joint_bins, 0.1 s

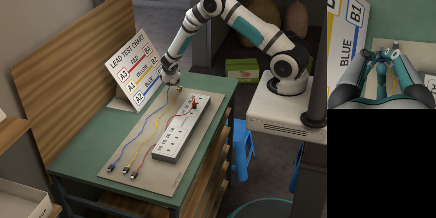R joints 13 53 96 -77 28 -75, 664 -255 82, 26 -53 -81, -58 59 -57, 18, tips 0 -14 146, 14 -6 148, 11 12 151, 13 -17 93, -15 -6 150. Torso joints 810. Base. Camera -49 1282 1122, 36 -73 -58, -91 -40 -8

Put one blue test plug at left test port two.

131 121 137 123 115 131 6 128 128 128 128 128 128 128 128 128 128 128 128 128 128 128 128 128 128 128
